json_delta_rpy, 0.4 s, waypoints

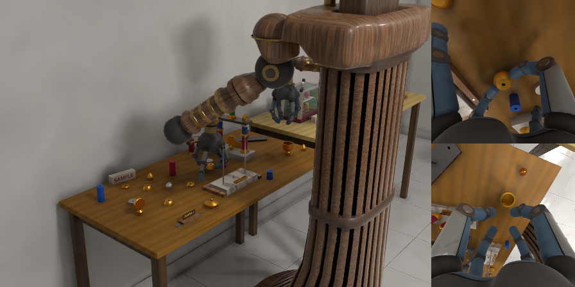R 471 -415 912, 0 0 -100, -88 47 0, 50, tips 0 -35 179, 34 0 179, 0 34 179, -34 0 179. L 610 -30 742, 0 0 -100, 93 38 0, 39, tips 0 31 162, 136 0 166, 0 -27 162, -137 0 166. Base. Camera -878 1619 1713, 62 -70 -36, -75 -66 -1

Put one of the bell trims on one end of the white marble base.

{"right": {"position": {"x": -0.1, "y": -0.3, "z": -0.1}, "grip": 0.26, "thumb": {"thumb_x": 0.0, "thumb_y": 0.7, "thumb_z": -0.6}, "index": {"index_x": 0.9, "index_y": 0.0, "index_z": -0.1}, "middle": {"middle_x": 0.0, "middle_y": 0.3, "middle_z": 0.1}, "ring": {"ring_x": -0.9, "ring_y": 0.0, "ring_z": -0.1}}, "left": {"position": {"x": -22.9, "y": -37.6, "z": 72.3}, "rotation": {"roll": -0.1, "pitch": -0.1, "yaw": 11.4}, "grip": 0.18, "thumb": {"thumb_x": 0.0, "thumb_y": -1.5, "thumb_z": -0.6}, "index": {"index_x": -4.0, "index_y": 0.0, "index_z": 3.0}, "middle": {"middle_x": 0.0, "middle_y": 2.0, "middle_z": -1.0}, "ring": {"ring_x": -1.7, "ring_y": 0.0, "ring_z": -1.2}}}
